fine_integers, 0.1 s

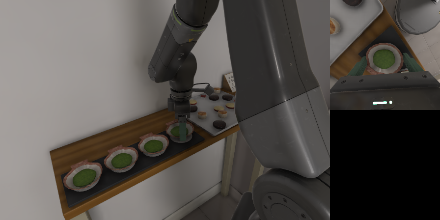R 423 -219 38, 0 0 -100, -59 81 0, 93. Base. Camera 104 265 443, 54 -68 -49, -80 -60 -6
42283,-21938,3783,-9770,29822,59,9309,0,0,0

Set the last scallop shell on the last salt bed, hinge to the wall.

41564,-21687,3727,-9748,29855,90,9265,1,-5,0
